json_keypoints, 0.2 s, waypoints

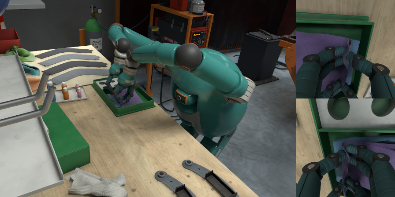R 411 -239 42, 25 5 -97, -96 12 -24, 0, tips 0 -7 144, 12 9 145, -12 8 146. L 427 -150 41, 23 -9 -97, 96 -12 24, 0, tips 0 8 144, 12 -8 145, -12 -8 145. Base. Camera 978 697 654, -56 -66 -51, -79 61 7
{"right": {"points": [381.4, -245.2, 157.8, 420.8, -240.4, 44.1, 401.5, -238.0, 39.3], "thumb": [0.0, -7.2, 143.6], "index": [11.5, 9.2, 145.3], "middle": [-11.5, 8.3, 145.5]}, "left": {"points": [398.9, -139.6, 157.6, 436.5, -151.2, 43.8, 417.3, -148.8, 38.9], "thumb": [0.0, 8.2, 143.8], "index": [11.5, -7.9, 145.5], "middle": [-11.5, -8.0, 145.2]}, "base": [0.0, 0.0, 0.000]}

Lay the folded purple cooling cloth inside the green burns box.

{"right": {"points": [381.4, -245.2, 156.8, 429.1, -241.5, 45.2, 393.3, -237.0, 36.3], "thumb": [0.0, -20.2, 145.6], "index": [11.5, 19.2, 146.3], "middle": [-11.5, 18.3, 146.5]}, "left": {"points": [399.0, -139.5, 156.6, 444.9, -152.2, 44.8, 408.9, -147.8, 35.8], "thumb": [0.0, 20.2, 144.8], "index": [11.5, -18.9, 146.4], "middle": [-11.5, -19.0, 146.2]}}
